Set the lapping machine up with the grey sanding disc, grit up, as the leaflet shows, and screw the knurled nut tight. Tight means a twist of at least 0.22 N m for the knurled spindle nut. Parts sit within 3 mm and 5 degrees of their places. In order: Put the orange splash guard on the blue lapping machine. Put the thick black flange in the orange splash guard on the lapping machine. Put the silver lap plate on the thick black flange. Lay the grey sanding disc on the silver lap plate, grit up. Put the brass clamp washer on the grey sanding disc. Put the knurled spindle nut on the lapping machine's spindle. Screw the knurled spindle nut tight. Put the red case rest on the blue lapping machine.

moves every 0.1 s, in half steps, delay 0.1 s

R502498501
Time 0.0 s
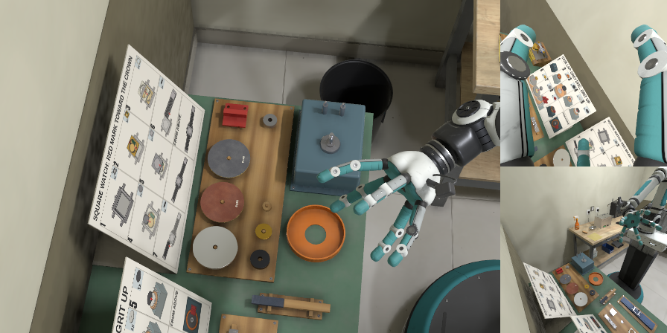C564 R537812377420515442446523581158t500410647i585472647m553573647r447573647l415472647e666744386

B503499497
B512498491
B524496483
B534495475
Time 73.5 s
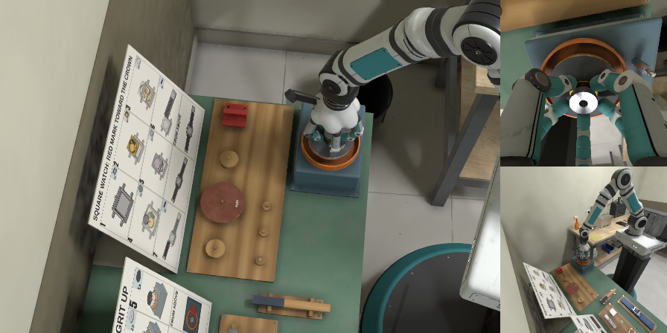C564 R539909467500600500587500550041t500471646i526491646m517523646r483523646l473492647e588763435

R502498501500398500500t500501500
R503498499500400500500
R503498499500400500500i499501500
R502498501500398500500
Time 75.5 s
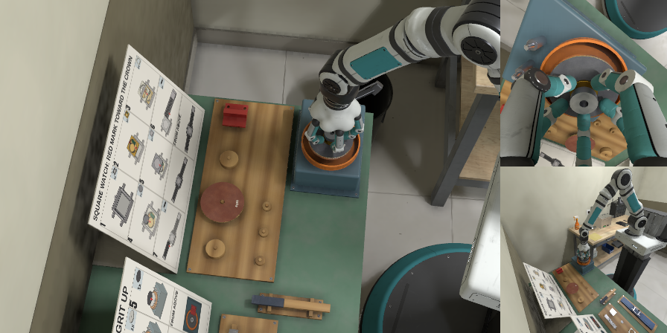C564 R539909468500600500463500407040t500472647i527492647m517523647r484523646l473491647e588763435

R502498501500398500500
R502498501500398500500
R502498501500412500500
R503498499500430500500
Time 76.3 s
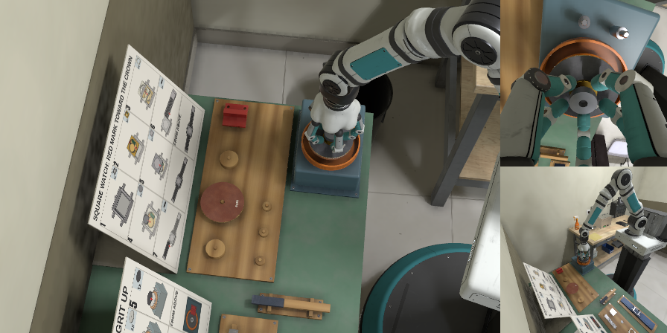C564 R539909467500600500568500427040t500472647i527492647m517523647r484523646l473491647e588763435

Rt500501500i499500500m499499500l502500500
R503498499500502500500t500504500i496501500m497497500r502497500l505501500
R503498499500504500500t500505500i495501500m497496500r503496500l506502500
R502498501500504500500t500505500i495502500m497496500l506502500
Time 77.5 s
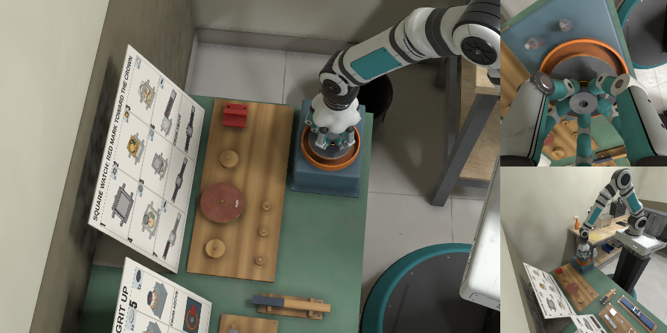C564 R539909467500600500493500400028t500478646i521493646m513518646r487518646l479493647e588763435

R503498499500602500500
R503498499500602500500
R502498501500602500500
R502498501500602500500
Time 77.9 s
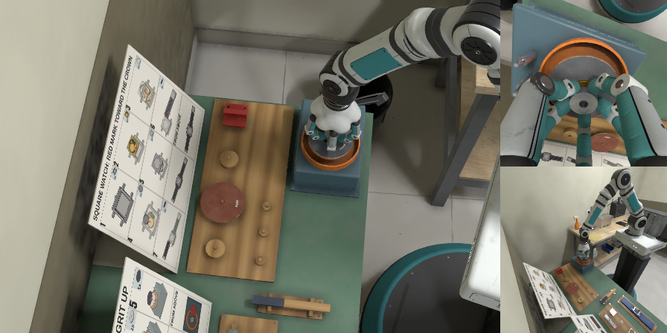C564 R539909467500600500424500435027t500479646i521494646m513518646r488518646l479493647e588763435

R502498501500600500500
R502498501500600500500
R502498501499602502500
R502498501499602502500
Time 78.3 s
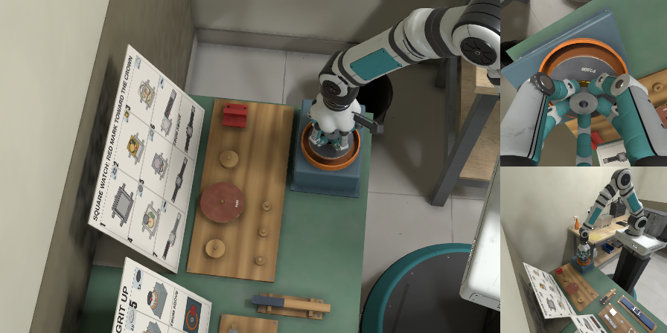C564 R539909467500600500400500506027t500478646i521494646m513517646r488518646l479493647e588763435

R502498501500602500500
R502498501500602500500
R502498501500602500500
R502498501500602500500
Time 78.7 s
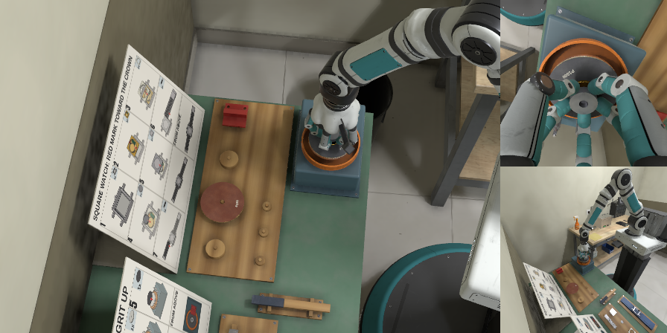C564 R539909467500600500434500575027t500478646i521494646m513517646r488518646l479493647e588763435

R502498501499600502500
R502498501499600502500
R502498501500602500500
R502498501500602500500i481505490r509483490
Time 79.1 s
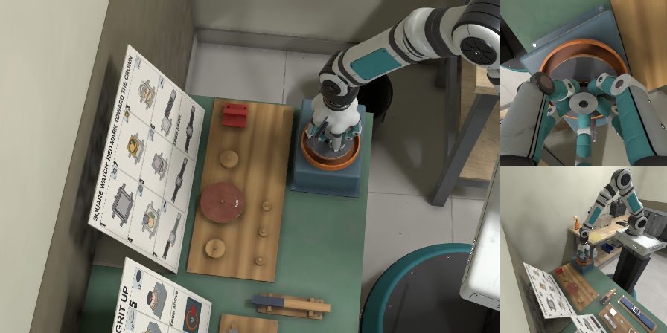C564 R539909467500600500505500600027t500478646i521494646m513517646r488518646l479493647e588763435

R503498499500602500500
R503498499500602500500
R503498499500584500500
R503498499500556500500
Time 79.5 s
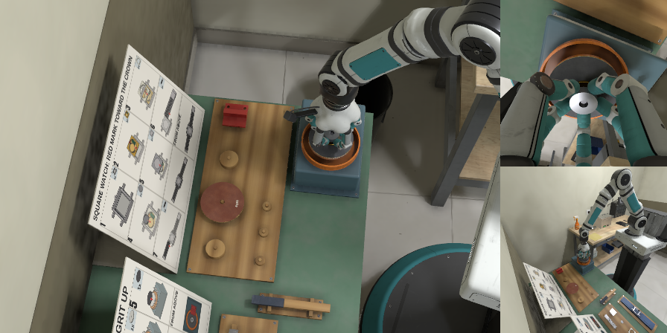C564 R539909467500600500573500568027t500478646i521493646m513517646r487518646l479493647e588763435

R503498499500538500500
R503498499502534501500
R503498499502534501500
R502498501499534502500
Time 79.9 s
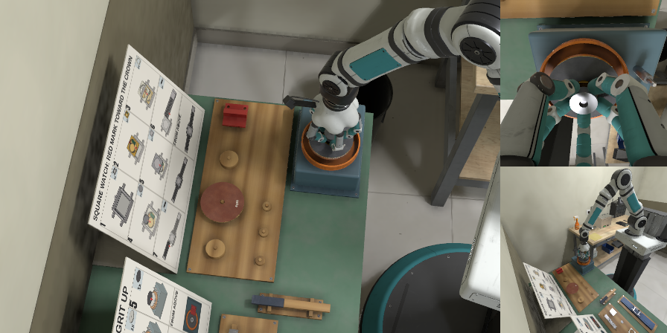C564 R539909467500600500591500542027t500478646i521493646m513517646r487518646l479493647e588763435

R502498501499534502500
R503498499500534500500
R503498499500534500500
R503498499500534500500
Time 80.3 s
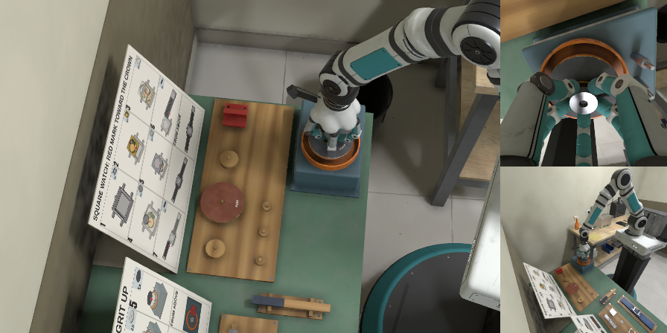C564 R539909467500600500599500517027t500478646i521493646m513517646r487518646l479493647e588763435

R503498499500534500500
R503498499500532500500
R502498501500536500500
R503498499500546500500i480504489
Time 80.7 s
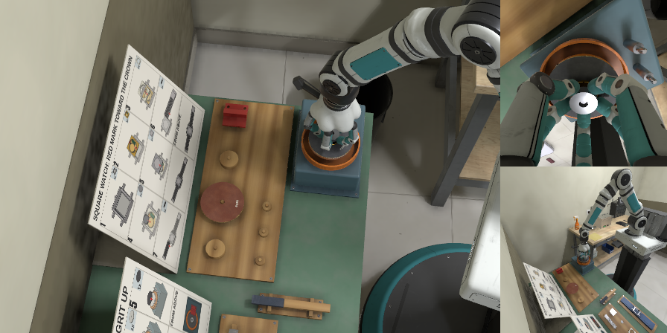C564 R539909467500600500600500491027t500478646i521493646m513517646r487518646l479493647e588763435

R503498499500548500500
R502498501500528500500
hold
hold
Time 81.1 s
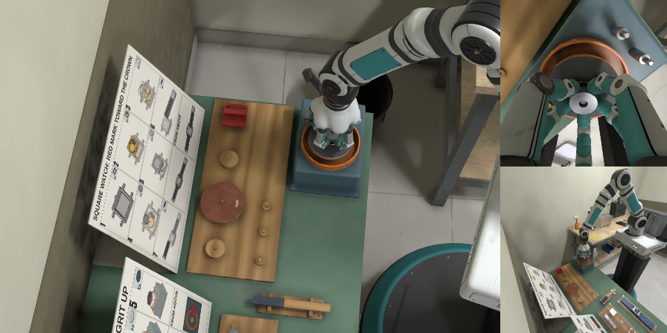C564 R539909467500600500594500465027t500478646i521493646m513517646r487518646l479493647e588763435

R503498499500498500500t500509496i487503494m492490494r506489494l513504494
R503498499500496500500t500502499i497501499m498497499r501497499l503501499
R503498499500496500500t500499500i501500500m500501500r500501500l499500500
R502498501500492500500r500501500
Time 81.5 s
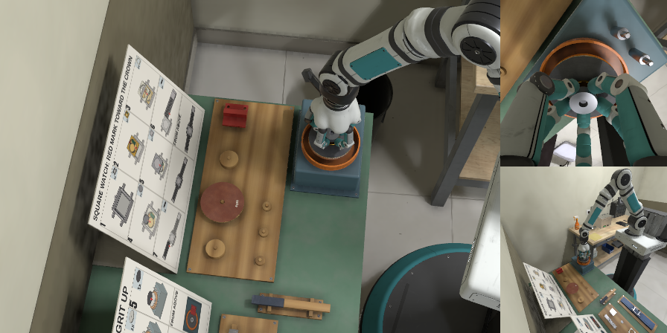C564 R539909467500600500594500467029t500477646i522493647m513518647r487518646l478493647e588763435

R502498501500472500500t500500499m500501499l500500499
R503498499500448500500t500499499i500499499m501500499r500501499l499500499
R503498499500424500500t500496500i503498500m503502500r498503500l497500500
R502498501500408500500t500496500i504498500m503502500r498503500l496500500
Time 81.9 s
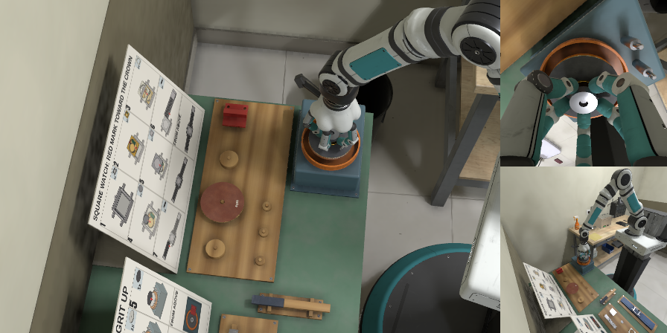C564 R539909467500600500600500496032t500475646i523492646m514520646r486520646l477492647e588763435

R502498501499400502500i503499500l497499500
R503500499499398502500t500499500m501502500r499501500l498499500
R503498499500400500500i501500500
R502498501500400500500
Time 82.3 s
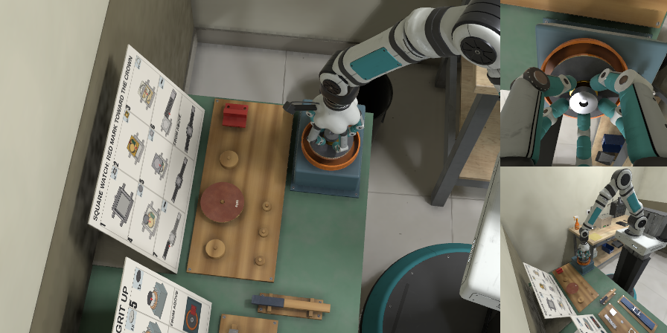C564 R539909467500600500575500566039t500472646i526491646m516522646r484522646l474491647e588763435

R502498501500398500500
R502500501500398500500
R502498501500398500500
R502498501499398502500
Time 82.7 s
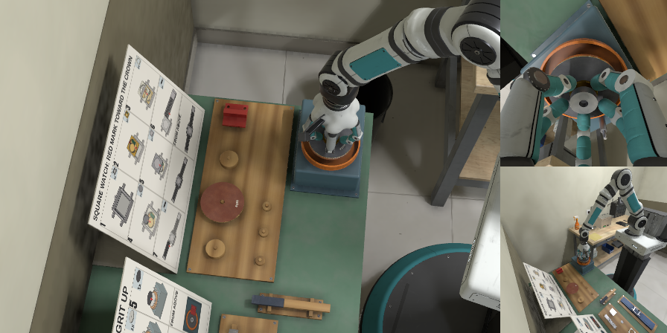C564 R539909468500600500507500600039t500472646i527491647m516523646r484522646l473491647e588763435

R503498499499400502500
R503498499500400500500
R503498499500398500500
R502500501500398500500
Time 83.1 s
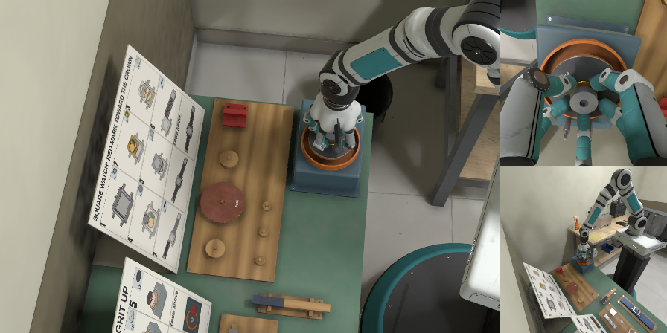C564 R539909467500600500435500576039t500472646i527491647m516523646r484522646l473491647e588763435

R502500501502398501500
R502498501502398501500
R503498499500400500500
R503498499500400500500
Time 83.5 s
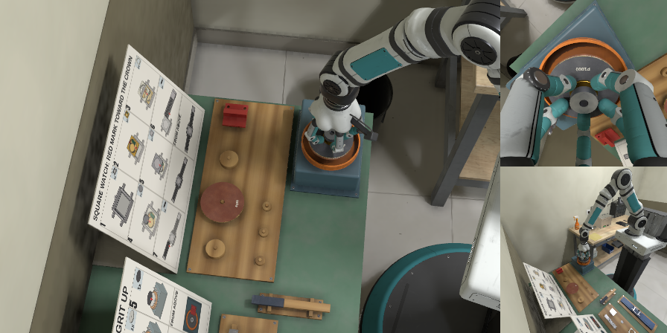C564 R539909467500600500400500498039t500472646i527491647m516523646r484522646l473491647e588763435

R502498501500398500500
R502498501500398500500
R503498499500400500500
R503498499500400500500
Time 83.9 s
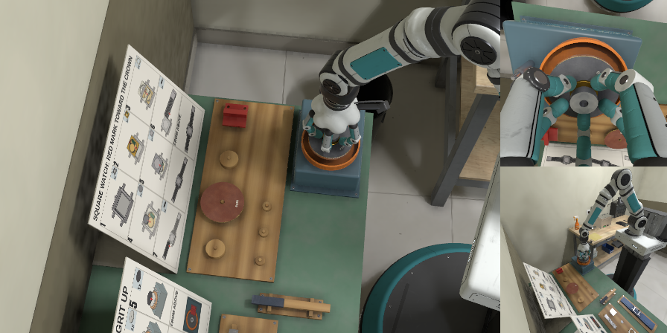C564 R539909468500600500424500436039t500472646i527491647m516523646r484522646l473491647e588763435

R503498499500398500500
R502500501502398501500
R502500501502398501500
R503498499500400500500
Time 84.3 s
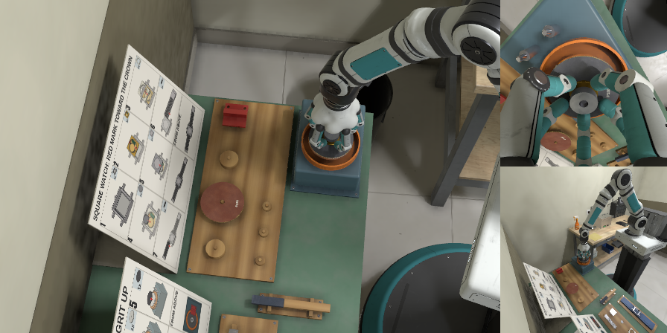C564 R539909468500600500491500400039t500472646i527491647m516523646r484522646l473491647e588763435

R503498499500400500500
R502498501500412500500
R502498501500430500500
R502498501500458500500
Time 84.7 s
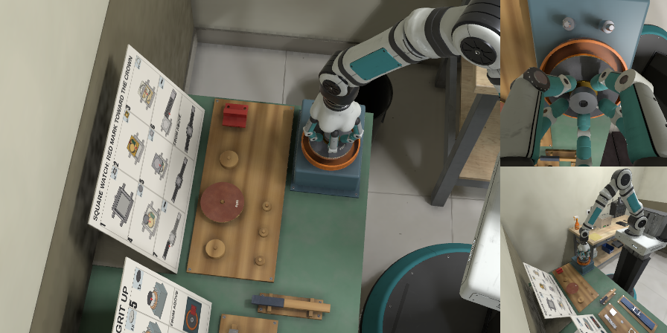C564 R539909467500600500558500418039t500472646i527491647m516523646r484522646l473491647e588763435

R503498499500484500500
hold
hold
R502498501499502502500t500499501l501501500
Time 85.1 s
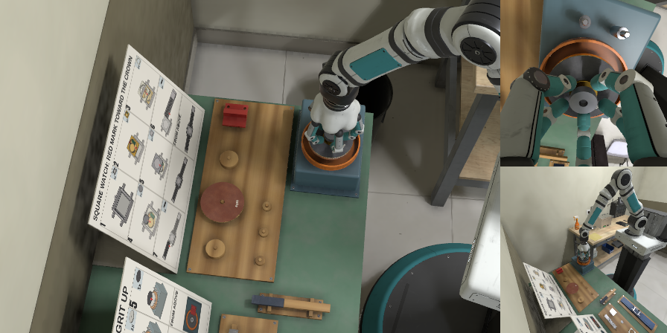C564 R539909467500600500568500427039t500472646i527491647m516523646r484522646l473491647e588763435

R502498501499504502500t500503501i496502500m498497500r502497500l504502500
R502498501500506500500t500504500m497496500r502496500l505502500
R502500501500508500500t500505500i495502500r502496500l505502500
R503500499500528500500t500506500i495502500m497496500r503496500l506502500
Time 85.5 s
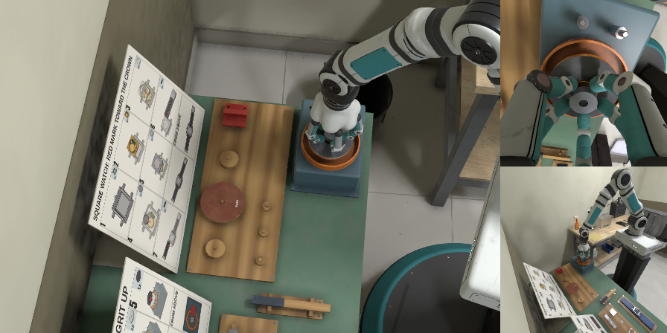C564 R539909468500600500565500424034t500475647i524492647m515520647r486520647l477493647e588763435

R503498499500552500500i495502500m497496500r500500501l503501500
R502498501500574500500t500502498i496501498m498497498r502497498l505501497
R503500499500592500500t500507496i489504494m493491494r506490494l512503494
R503500499500600500500t500512493i483506490m489486490r510484490l518505490
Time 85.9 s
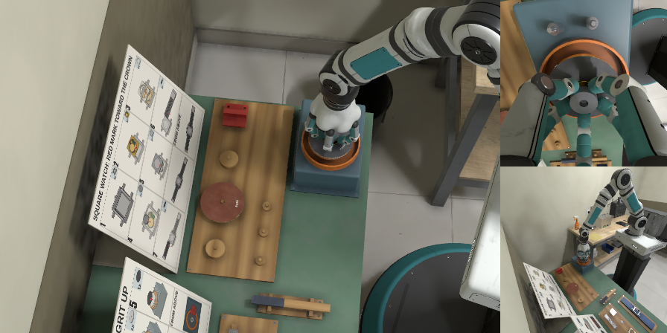C564 R539909468500600500525500403030t500477647i522493647m514518647r486519647l478494647e588763435

R502498501500602500500t500514492i481507488m488485489r511483489l520506488
R502498501500602500500t500513493i481506489r511484490
R503496499500600500500
R503496499500600500500l519505489
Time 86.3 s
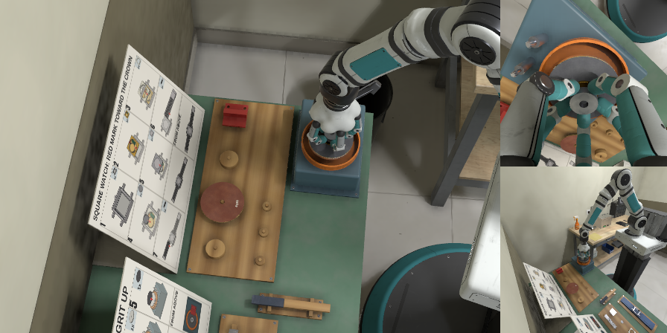C564 R539910467500600500450500413028t500478646i521494646m513517646r487518646l480494646e588763435

R503496499500602500500
R503496499500602500500
R502496501500602500500
R502496501500602500500
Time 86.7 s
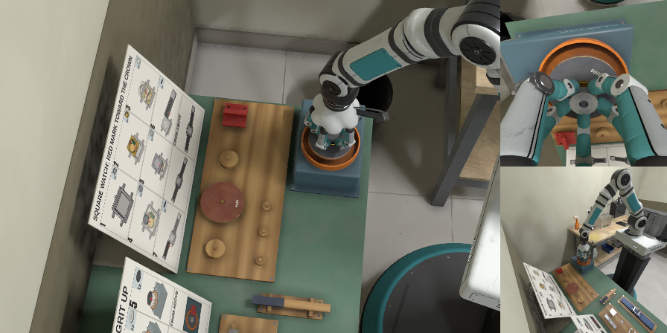C564 R539910467500600500404500473028t500478646i521494646m513517646r487518646l480494646e588763435

R503496499499602502500
R503496499499602502500
R502496501500600500500
R502496501500600500500
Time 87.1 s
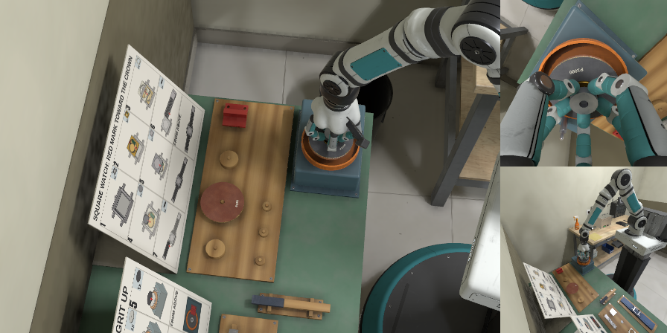C564 R539910468500600500418500557028t500478646i521494646m513517646r487518646l480494646e588763435

R503496499500602500500
R503496499500602500500
R502496501499602502500
R502496501499602502500
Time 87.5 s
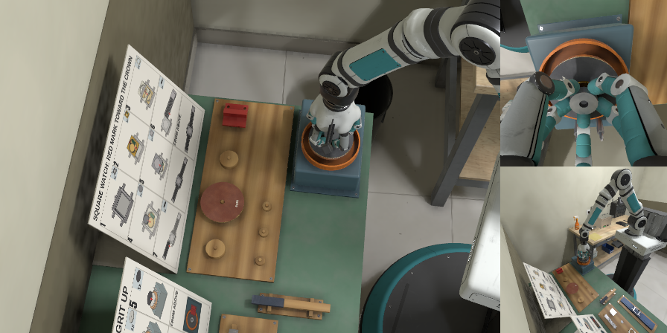C564 R539910467500600500472500596028t500478646i521494646m513517646r487518646l480494646e588763435

R502496501500600500500
R502496501500600500500
R502496501500602500500
R502496501500602500500
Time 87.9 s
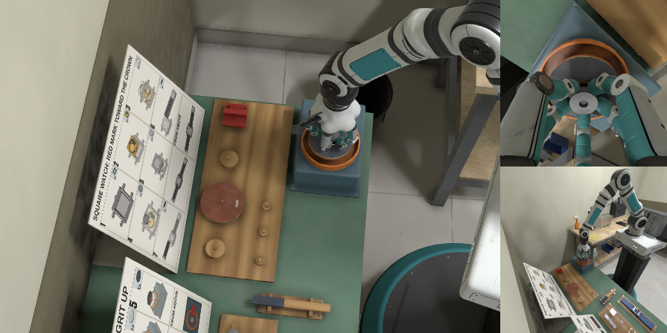C564 R539910467500600500556500583028t500478646i521493646m513517646r487518646l480494646e588763435

R502496501500602500500
R502496501502600501500
R502496501502578501500
R502496501499550502500
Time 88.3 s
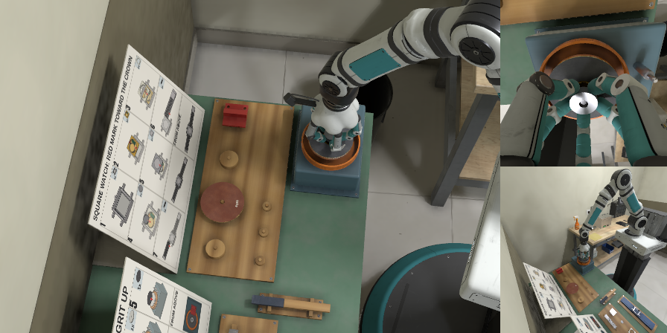C564 R539910467500600500595500532028t500478646i521493646m513517646r487518646l480494646e587763435

R502496501499538502500t500511494i483504490m489488491r510486491l517505490
R502496501500534500500t500508496i487503493m491491494r507489494l513504493
R502496501500534500500
R502496501500534500500t500509496l514504493
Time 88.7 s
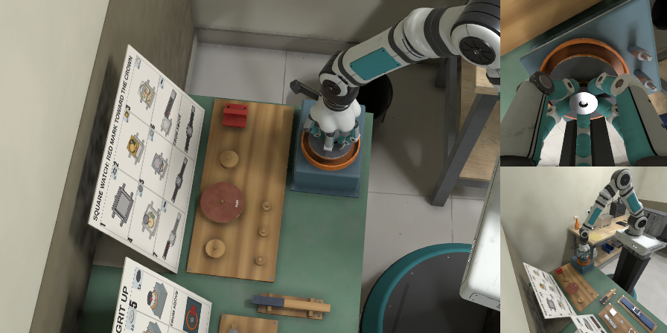C564 R539910467500600500600500502028t500478646i521493646m513518646r487518646l479493646e588763435

R503496499500530500500
R503496499500524500500
R502496501502520501500
R502496501502518501500
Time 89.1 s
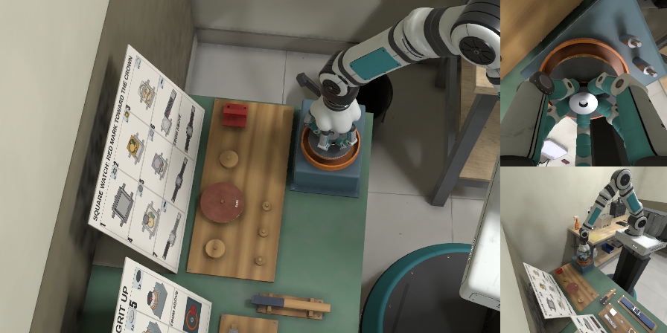C564 R539910467500600500598500479028t500478646i521493646m513518646r487518646l479493646e588763435

R502496501500518500500
R502496501500520500500r508490494
R502496501500514500500
R502496501500506500500i486503493m491490494r509489493
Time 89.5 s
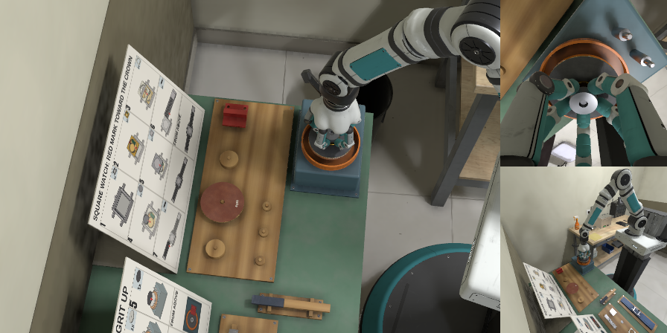C564 R539910467500600500594500467028t500478646i521493646m513518646r487518646l479493646e588763435

Rm492491494r508489493
hold
Ri487503493r507490494l513504493
R502496501500498500500t500504498i494501497m496496497r504495497l506502497
R502496501500496500500t500499500i500500501m500500501r501500500l501500500
R503496499500496500500i501500500m500501500r500501500l499500500
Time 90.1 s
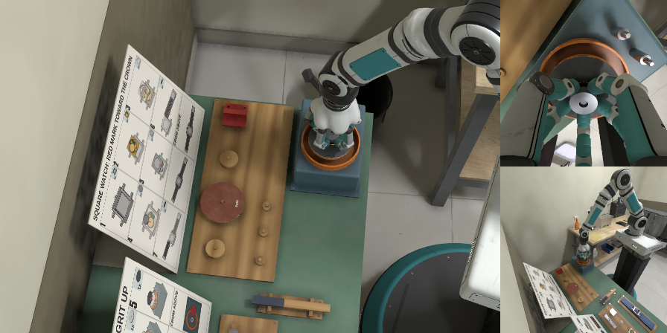C564 R539910467500600500594500466029t500478646i521493646m513518646r487518646l479493647e588763435

R503498499500496500500t500499500
R502498501500482500500t500499500i500499499m500500499r500500499l499500499
R502498501500458500500t500498499i501499499m501501499r499501499l499500499
R503498499500434500500t500497500i503498500m503503500r498503500l497499500
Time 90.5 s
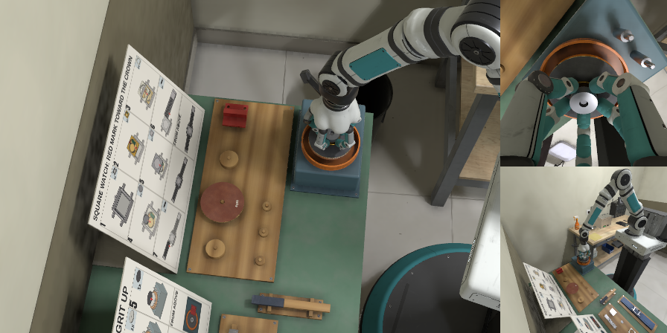C564 R539910468500600500596500474032t500476646i523493647m513520646r486520646l477493647e588763435

R503498499499414502500i503499500m503503500r498503500l497499500
R503498499499402502500m502502500r499502500
R504500502500398500500l498499500
R502500501500398500500t500499500i501500500
